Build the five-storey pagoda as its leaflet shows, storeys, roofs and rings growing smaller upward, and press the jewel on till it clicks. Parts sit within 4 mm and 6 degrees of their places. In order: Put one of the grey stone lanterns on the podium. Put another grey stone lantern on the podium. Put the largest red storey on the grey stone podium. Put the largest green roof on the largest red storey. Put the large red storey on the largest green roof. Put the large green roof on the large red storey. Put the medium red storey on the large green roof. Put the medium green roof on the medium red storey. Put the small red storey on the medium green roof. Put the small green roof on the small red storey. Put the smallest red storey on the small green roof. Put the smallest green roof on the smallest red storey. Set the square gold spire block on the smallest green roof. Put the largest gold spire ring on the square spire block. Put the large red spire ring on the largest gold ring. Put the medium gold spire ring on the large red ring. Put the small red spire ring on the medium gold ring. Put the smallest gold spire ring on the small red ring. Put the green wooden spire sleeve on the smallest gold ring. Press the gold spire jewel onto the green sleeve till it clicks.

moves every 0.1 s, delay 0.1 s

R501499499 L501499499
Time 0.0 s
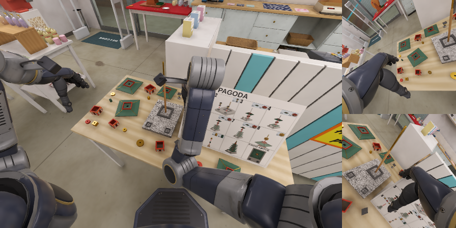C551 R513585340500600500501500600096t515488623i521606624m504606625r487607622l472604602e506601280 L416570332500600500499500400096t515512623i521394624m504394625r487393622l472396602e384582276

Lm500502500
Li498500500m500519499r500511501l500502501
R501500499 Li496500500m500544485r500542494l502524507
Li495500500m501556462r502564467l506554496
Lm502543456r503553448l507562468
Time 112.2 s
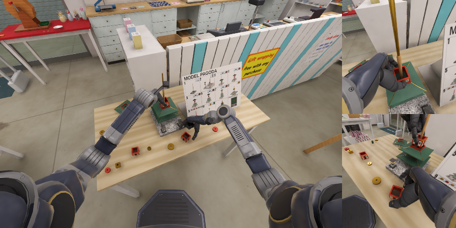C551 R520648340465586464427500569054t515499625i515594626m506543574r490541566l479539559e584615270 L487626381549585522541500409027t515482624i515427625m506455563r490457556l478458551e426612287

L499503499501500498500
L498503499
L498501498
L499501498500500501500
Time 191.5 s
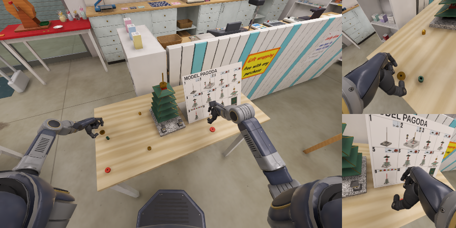C551 R554639358466594509526500597030t516516607i516578608m506543574r490540566l479539560e590616255 L392657348534594496487500401031t516485607i516421608m506456574r490460566l479461560e387599251

R524534490500509499500
R517528493500506500500
R511522495500504500500
R506516497e496502495
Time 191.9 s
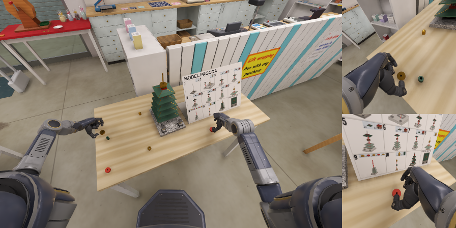C551 R562652355468594513536500593030t516516607i516578608m506543574r490540566l479539560e583620248 L392657348534594496487500401031t516485607i516421608m506456574r490460566l479461560e387599251

R502510498
R501504499
hold
hold
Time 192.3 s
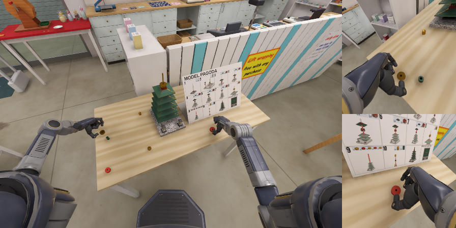C551 R563657355468594513538500593030t516516607i516578608m506543574r490540566l479539560e582621246 L392657348534594496487500401031t516485607i516421608m506456574r490460566l479461560e387599251

hold
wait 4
R500506499
R500512499
R500514498
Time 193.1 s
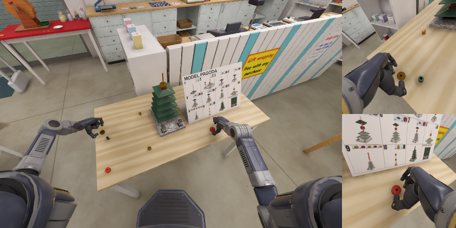C551 R563660355468594513538500593030t516516607i516578608m506543574r490540566l479539560e581621246 L392657348534594496487500401031t516485607i516421608m506456574r490460566l479461560e387599251

R500512498
R500509499
R500506499
R500503499
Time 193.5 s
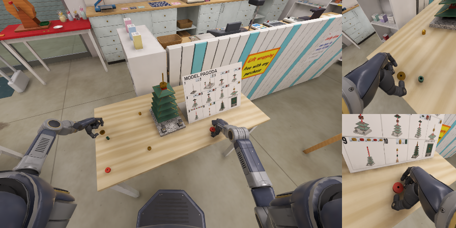C551 R563664354468594513538500593030t516516607i516578608m506543574r490540566l479539560e579622245 L392657348534594496487500401031t516485607i516421608m506456574r490460566l479461560e387599251

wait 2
Rt500503500i500496500
Rt501512500i501489500
Ri501488500
Rt501507500i500498500
